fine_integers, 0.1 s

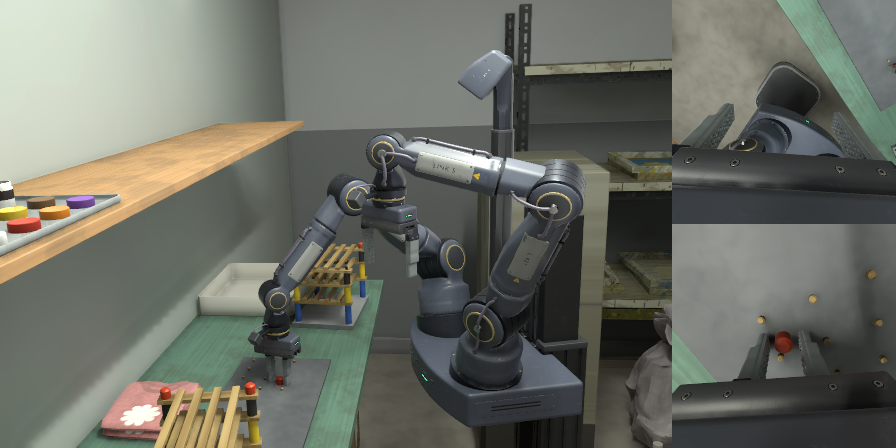R 519 -86 23, 0 0 -100, 83 -56 1, 32. L 297 243 409, 0 0 -100, 50 -87 0, 110. Base. Camera 556 1429 793, -13 -96 -24, -99 14 -4
51862,-8571,2325,27678,14772,44,3233,29714,24271,40947,30318,8093,-11,11000,0,0,0

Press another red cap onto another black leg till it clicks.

51818,-8557,2259,27679,14774,40,293,29728,24255,40949,30323,8094,-13,11000,0,0,0
